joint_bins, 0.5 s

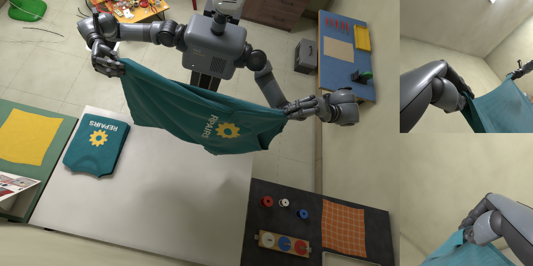R joints 2 73 45 126 115 -44 75, 472 -266 703, 17 98 -3, 98 -17 14, 0, tips 14 41 123, 24 49 124, 6 52 125, -13 48 121. L joints 42 48 41 101 124 -86 -15, 458 309 705, 27 -85 -45, -12 43 -89, 0, tips 10 -44 122, 23 -47 124, 6 -56 127, -13 -47 121. Torso joints 751. Base. Camera 896 24 1324, -40 3 -92, -24 96 13

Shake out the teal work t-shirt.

123 116 160 136 154 85 132 0 128 128 128 128 128 128 128 128 128 128 128 128 111 132 152 154 140 121 149 0 128 128 128 128 128 128 128 128 128 128 128 128 129 128 128 128
